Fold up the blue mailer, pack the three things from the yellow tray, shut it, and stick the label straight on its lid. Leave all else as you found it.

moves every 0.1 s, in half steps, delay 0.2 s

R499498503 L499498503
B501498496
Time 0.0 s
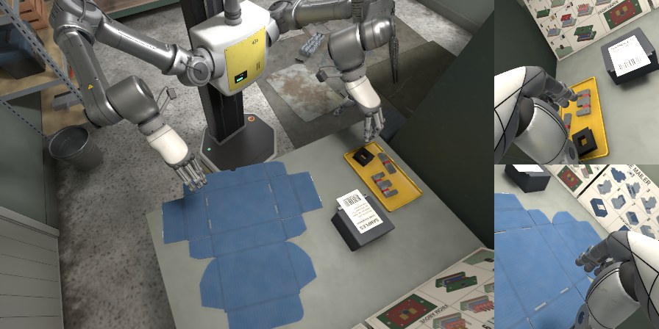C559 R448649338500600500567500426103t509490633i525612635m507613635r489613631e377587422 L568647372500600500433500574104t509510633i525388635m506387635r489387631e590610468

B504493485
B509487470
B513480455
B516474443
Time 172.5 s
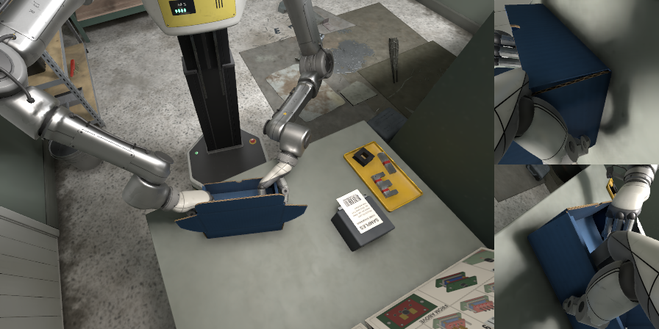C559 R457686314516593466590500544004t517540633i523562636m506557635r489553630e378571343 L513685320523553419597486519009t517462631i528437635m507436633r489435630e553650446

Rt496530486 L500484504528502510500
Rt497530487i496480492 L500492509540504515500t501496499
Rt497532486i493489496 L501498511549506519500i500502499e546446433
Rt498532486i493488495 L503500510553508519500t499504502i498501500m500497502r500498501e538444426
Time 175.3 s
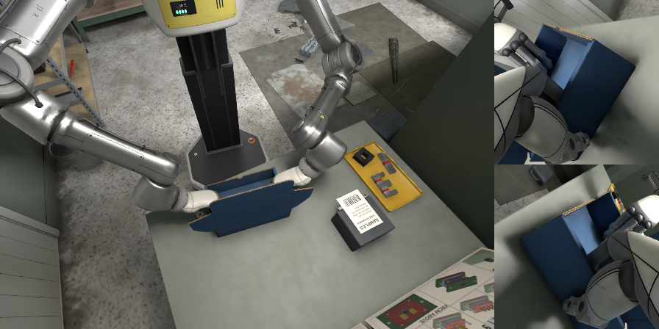C559 R472686315520593468585500553004t517539634i528561636m506557635r489554631e387570337 L525686332504593463599500511004t517460632i524439634m507442635r489444631e568632432

Rt498531487 Lt501473488 B499495547
Rt498531486 Lt501473488 B499496529
Rt498531486 Lt501473488
Rt498531486i494481491 Lt501473488
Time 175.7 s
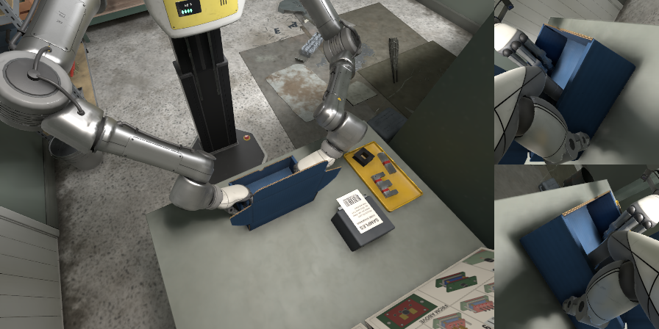C559 R488686319523593470578500562004t517539634i528561636m506557635r489554631e404570330 L539686342508593463597501523004t517460632i524439634m507442635r489444631e570632449

Rt498531486 Lt501473488r500501500
Rt498531486i495480491 Lt501473488
Rt498531487i496479491 Lt501473488
Rt498531486i494480491 Lt501473488r500505498
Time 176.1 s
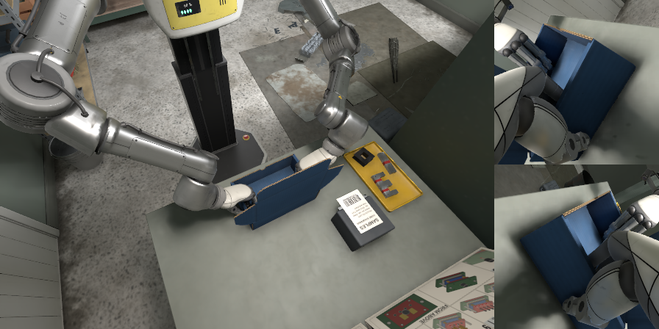C559 R487686319524593471578500562004t517539634i527561636m505557635r489554631e404570330 L539686341508593463597500522004t517460632i524439634m507442635r489444631e570632449

Rt499532486i491483493m500494497 Lt501473488
Rt499532486i493482491 Lt500473488
Rt498531486i498478489 Lt500473488r500503498
Rt498531486i496479490 Lt500473488
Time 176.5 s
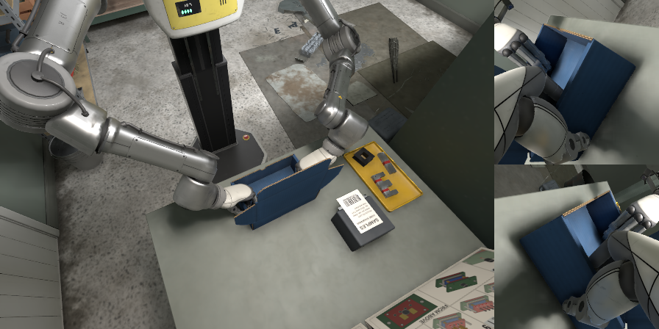C559 R487686319524593470578500562003t517539634i526560636m505557635r489554631e404570330 L539686341508593463597500522004t517460633i524439634m507442635r488445631e570632449

R499498503t498531486i495480491 Lt500473488
Rt499531486i494482491e488512502 Lt500473488
Rt499532486e477522503 Lt500473488
Rt498531486i495480490e471528504 Lt500473488
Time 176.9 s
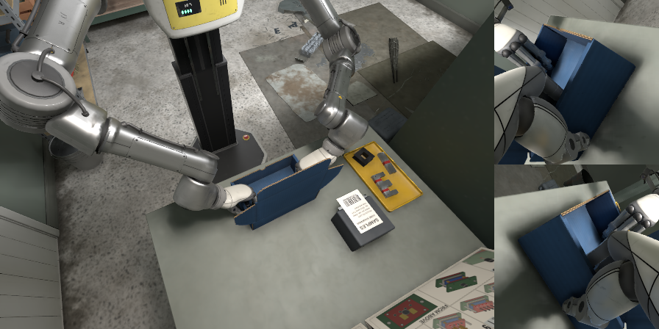C559 R488686319523593471578500562003t517539634i527560635m506557635r489554631e403571330 L539686341508593463597500522004t517460633i524439634m507442635r488445631e570632449

Rt499531486i493480491e463538506 Lt500473488
Rt499531486e457552509 Lt500473488
Rt499531486i495479490e447566515 Lt500473488
Rt498531486i500477489e445580520 Lt499473488
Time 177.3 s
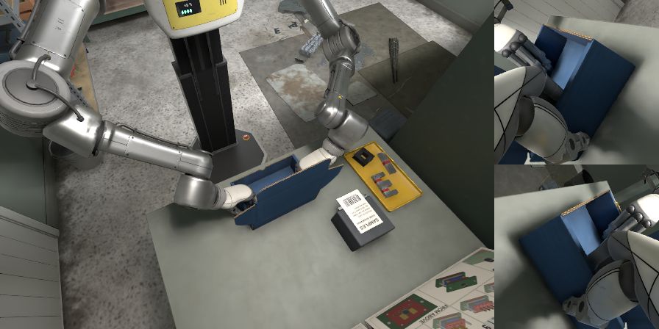C559 R487686319523593471578500562003t517539634i521560635m506557635r489554631e397576331 L539686341508593463597500522004t517460633i524439634m507442635r488445631e570632449

Rt498531486e446586526 Lt499473488
R498498505t498531486i497479490e452588533 Lt499473488
Rt498531486e461590537 Lt499473488
Rt498531486i496480490e470590541 Lt499474489
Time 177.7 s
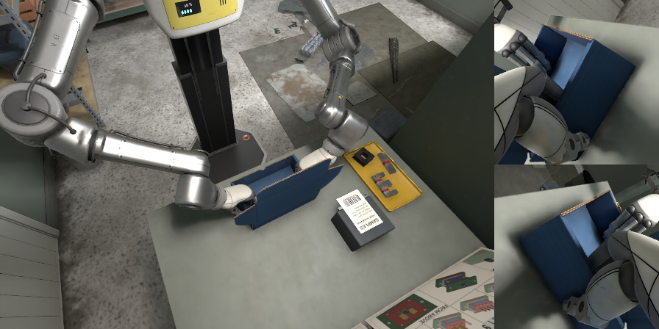C559 R487686319523593471578500562003t517539634i527560635m506557635r489554631e386592336 L538686341508593464597500522004t517460632i524439634m507442635r488445631e570632449

Rt498532486i494482491e481590544 Lt499474489
Rt498532486i493482492e490590549 Lt499474489
R500500504t499532486e499590553 Lt499474488
Rt499532486e509588556 Lt499474488
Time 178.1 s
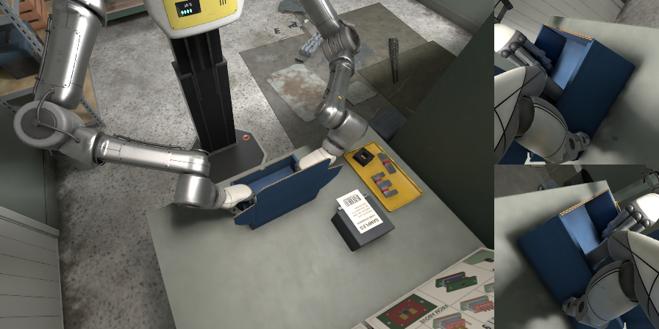C559 R487686319523593471579500561003t516538634i529559635m506557635r489554631e380610345 L538686341508593464597500522004t517460633i524438635m507442635r488445631e570632449

Rt499532486i492481491m500495497e514564543 Lt498474488m499510495
R500500504t499532486 Lt498474488
Rt499532486 Lt498474489
Rt499532486 Lt498474489
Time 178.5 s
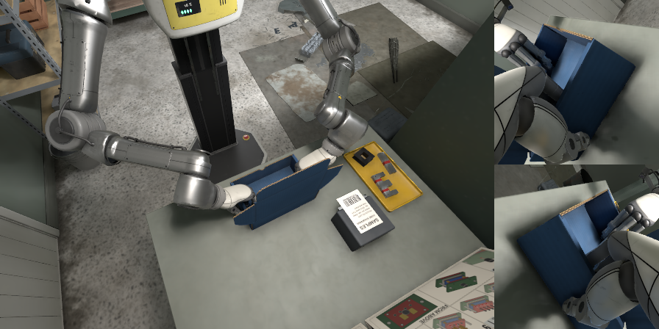C559 R487686319523593471579499561004t517538634i529559635m506557635r489554631e380623354 L538686341508593463597500522004t517460632i524438635m506442635r488445631e570632449

Rt499532486i492480490 Lt498474489
Rt499525490i493484492m500496498r500498499 Lt498480493i499513495m500508497r500503499
Rt499508497i499495498m500498499r500499500 Lt499493498i500505499m500503499r500501500
Rt500499500i506500500m500499500r500499500 Lt500500499i500499500m500499500r500499500
Rt500499500m500501500r500501500
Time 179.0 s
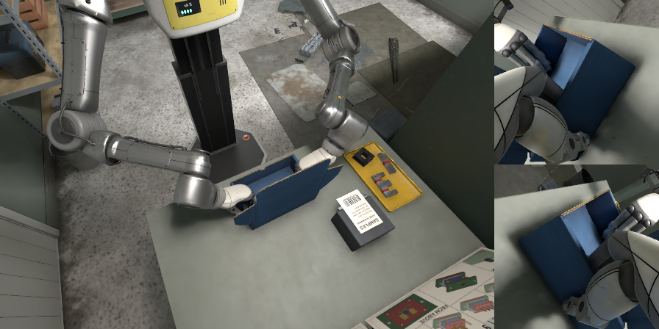C559 R487686319523593470579500562004t517538634i526561635m506558635r489555631e380623354 L538686341508593463597500522005t517460633i524438635m506441635r488444631e570632449

R499498503t500499500i502500500 Lt500500499i499499499m500499499r500499499
Ri501500500m500501500r500502500 Lt500501500r500499500
Rt500498500i501502500m500503500r500503500 Lt500503500i500498500m500497500r500497500
Rt499494500i501507499m500508500r500508500 Lt499508501i500493500m500491500r500491500
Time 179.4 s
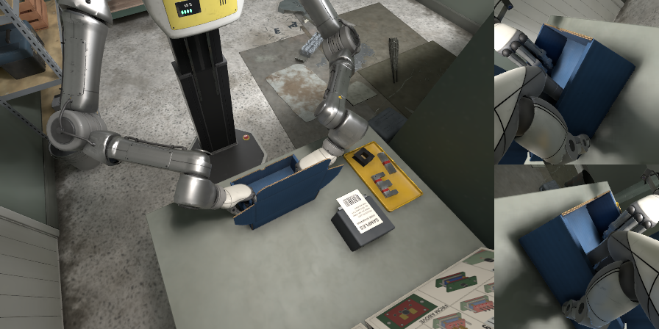C559 R487686319523593471578500562009t516536634i530562636m506559635r489556631e380623353 L539686341508593463597500522009t517462632i523435635m506439635r488443631e570632449

Rt499491500i499511499m500511500r500514500 Li501491500m500489500r500488500
Rt499495500i497508500 Lt499504501i501495500m500493500
Rt500499500i497503500m501505500r500508500 Li501499501r501494500
Rt500502500i497499500 Lt500500501i500502501
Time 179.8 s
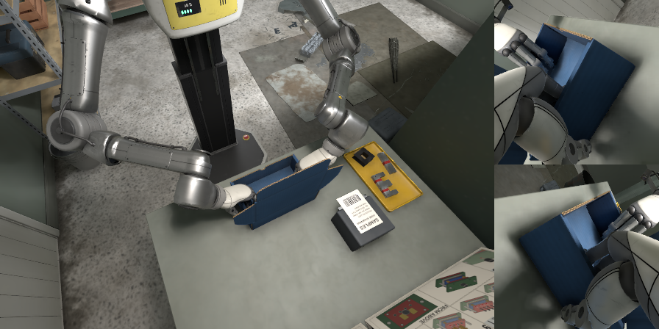C559 R487686319523593471578500562026t515528634i529572635m506569635r489568631e380623353 L539686341508593463597500522024t515469633i524428635m506429635r488431631e570632449

Ri498499500
R501496502 L499496503i500501500
R501490502 L499490503
R499472503 L499472503
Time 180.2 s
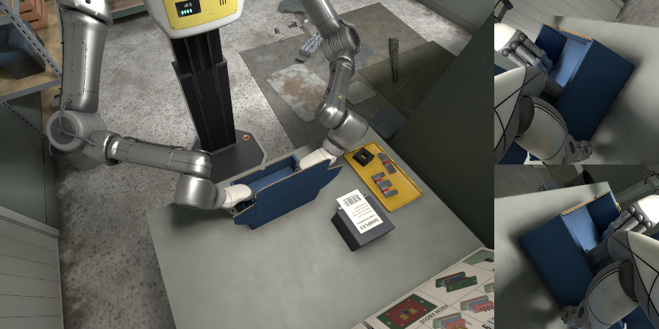C559 R487686319523593471578500562024t515530634i526571635m507571635r489571631e380623353 L539686341508593463597500522024t515469634i524429636m506429635r489429631e570632449

R497454504i499499500 L499454503
R497442504 L499442503
R494436506 L499436507
R486432512502504499500 L500432518501496502500
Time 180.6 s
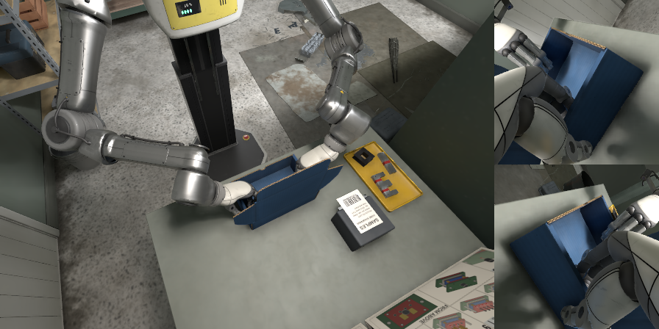C559 R487678319523593470578500562024t515530634i525571635m507571635r489571631e379620352 L539678342508593463597500522024t515469634i525430636m506429635r489429631e573630449

R473432517506510499500 L503432532503490505500
R456448523513524500500 L506448549508478511500
R443466526520538499500 L512466561511464517500
R434480526524544499500 L516480568513456520500
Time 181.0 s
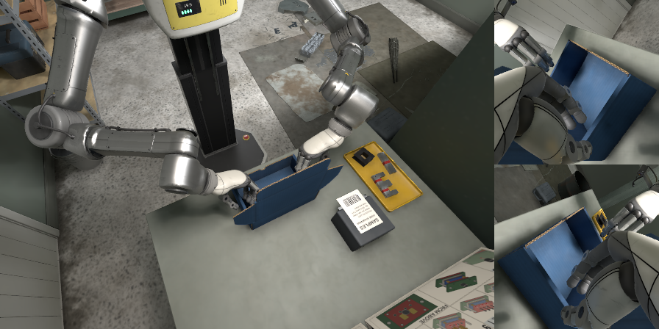C559 R482665322522594473583497556024t515530634i525570635m507571635r489571631e371616352 L539666347508594466595503530024t515469634i525430636m506429635r489429631e578627454

R432486525526546498500 L518482572513456520500
R430488526524546499500 L519486574515456519500
R433488527524544499500e438512553 L518486572515456519500e490518575
R438488524521540498500 L516488564514460518500
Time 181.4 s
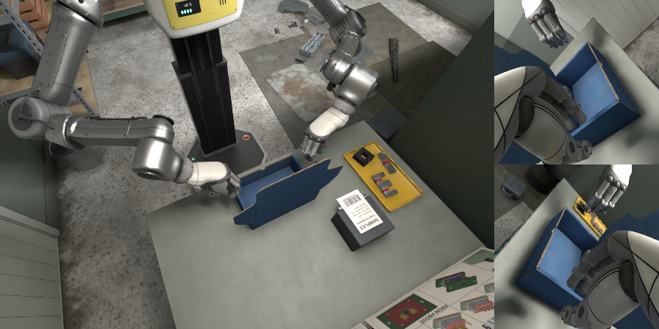C559 R468662327516597483596489525024t515530634i525570635m507571635r489571631e356617360 L543662362503597477580511559024t515469634i525430636m506429635r489429631e579630471

R447490519518534500500 L516490555510466515500
R463494515513524500500 L512492539507476510500
R476496510509516500500 L507494526506484506500
R487498505 L504498512504492503500
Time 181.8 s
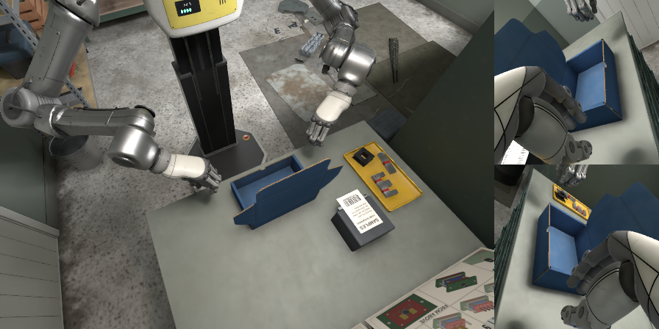C559 R456660332514599493599486498024t515530634i525570635m507571635r489571631e346618370 L546659374497599485561514578024t515469634i525430636m506429635r489429631e577632484

L501500506
L499498503
hold
L502498499500498500500t500502500i500498500m500499500r500498500
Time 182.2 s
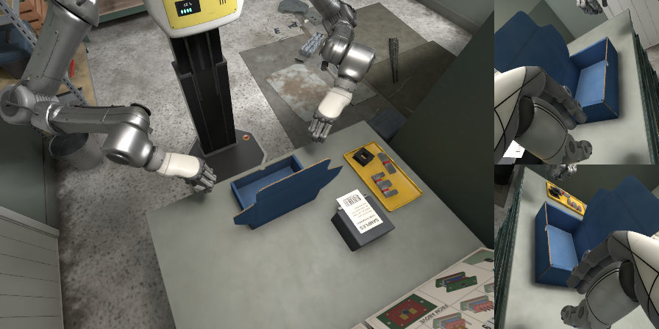C559 R455660332514599494599486496024t515530634i525570635m507571635r489571631e344618371 L546660375496599486559514580024t515469634i525430636m506429635r489429631e576633485

L523504488505480502500t499505500i500495500m500495500r500495500
L545508474512462501500t499508500i500492500m500492500r500492500
L557510467515452499500t498510500i500490500m500490500r500490500
L558510465515452499500t498511500i500489500m500489500r500489500
L564512463512458498500t498511500i500489500m500489500r500489500
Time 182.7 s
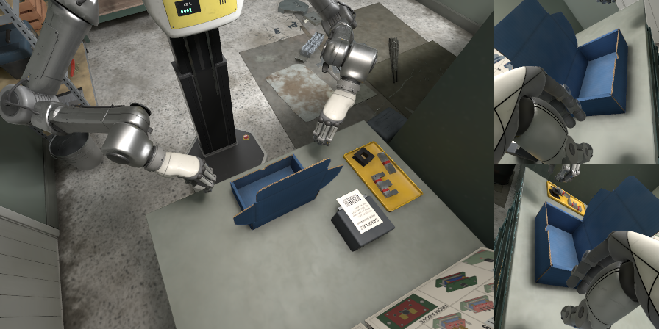C559 R455659332514599494599486496024t515530634i525570635m507571635r489571631e344618371 L554661371498600492540508591039t514477634i525421636m506421635r489421631e574635481

L568512462510466497500t498511499i500489500m500489500r500489500
L578516459506476499500t498511499i500489500m500489500r500489500
L587518454504482498500t498511500i500489500m500489500r500489500
L589522450501474497500t498511500i500489500m500489500r500489500
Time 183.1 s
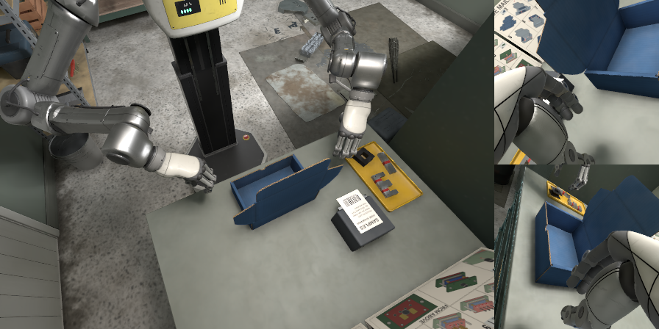C559 R455660332514599494599486496024t515530634i525570635m507571635r489571631e344618371 L568664363499600500517500599067t512490634i525407636m506407635r489407631e574635473

L587522447499462498500t498511500i500490500m500490500r500490500
L583524447499456498500m500493500
L580526446498456496500
L572524453498460496500
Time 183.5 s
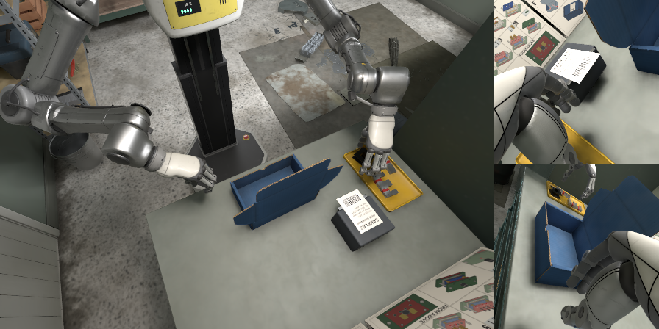C559 R456660332514599494599486496024t515530634i525570635m507571635r489571631e344618371 L584668353499600501497499600092t510503634i525395636m506395635r489395631e573634462

L563520460498466496500
L546514471498476496500
L529508482499484498500
L513502491499492498500
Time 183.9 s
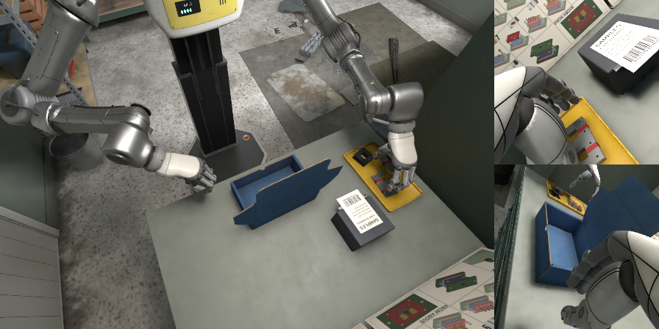C559 R455660332514599494599486496024t515530634i525570635m507571635r489571631e344618371 L598673344499600501471499596096t509505634i525393636m506393635r489393631e570633452

hold
hold
hold
hold
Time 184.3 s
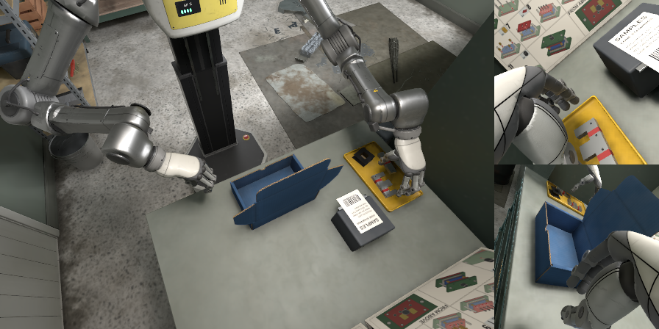C559 R455660332514599494599486496024t515530634i525570635m507571635r489571631e344618371 L601674342500600500466500594096t509505634i525394636m506393635r489393631e569633450

L501498502
L504498503
hold
hold
hold
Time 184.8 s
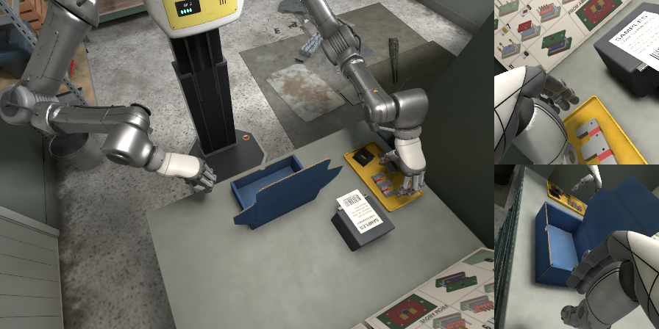C559 R455660332514599494599486496024t515530634i525570635m507571635r489571631e344618371 L601674342500600500466500594096t509505634i525394636m506393635r489393631e569633450

L499524503
L500548504
L499554507500498500500
L501544506
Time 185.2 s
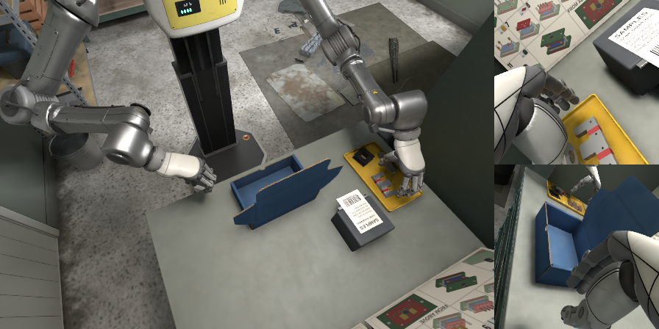C559 R455660332514599494599486496024t515530634i525570635m507571635r489571631e344618371 L601681342500600501466499594096t509505634i525394636m506393635r489393631e568634450

L500534504
L499524503
L496512502
hold
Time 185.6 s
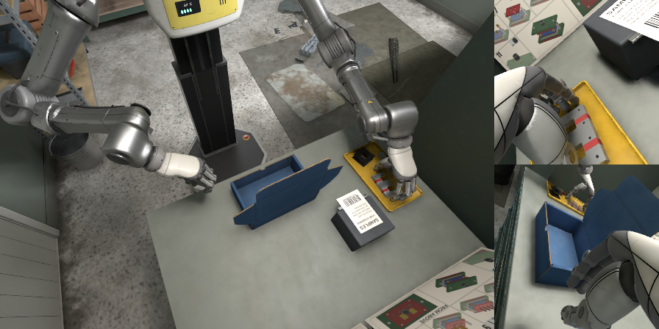C559 R455660332514599494599486496024t515530634i525570635m507571635r489571631e344618371 L602687343500600500466500594096t509505634i525394636m506393635r489393631e566636450

hold
Lt500499500i500501500m500502500r500502500
L501500502t501495500i500504500m500506500r500506500
Lt501492500i500508500m500509500r500509500
L499500503t502490500i500510500m500512501r500510500
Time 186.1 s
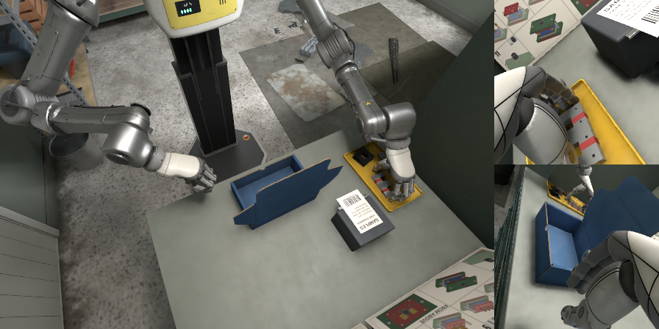C559 R455660332514599494599486496024t515530634i525570635m507571635r489571631e344618371 L601688342500600500465500594093t510503634i525395636m506394635r489396631e566636450

Lt500499500i500499500m500501501r500504500
Lt500492500i500502500m500501500
Lt501481501i500508501m500504500r500502500
Lt501472499i499514500m500508499r500504500
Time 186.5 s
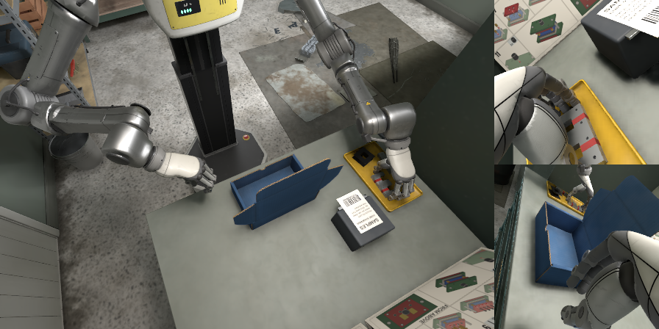C559 R455660332514599494599486496024t515530634i525570635m507571635r489571631e344618371 L601688343500600500465500594081t511498634i525400636m506400635r489401631e566636450

Lt501474499m500508500
Lt501474498i499515500m500510500r500506501
Lt501474498
Lt501474498
Lt501474499r500505500
L499496503t501474499r500504500
L499472503t501473499
